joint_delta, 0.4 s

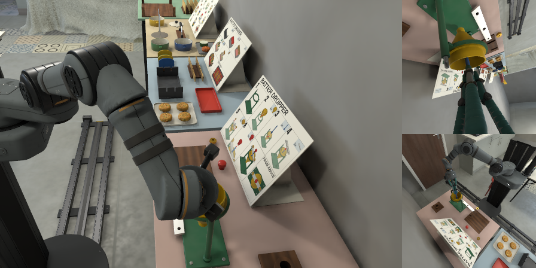R joints 21 34 56 78 14 91 -17, 560 -232 966, 33 65 -69, -93 8 -36, 14. Torso joints 796. Base. Camera 426 -753 1541, 17 78 -60, 98 -18 5

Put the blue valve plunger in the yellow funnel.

R498502513500507487496486 B500500500
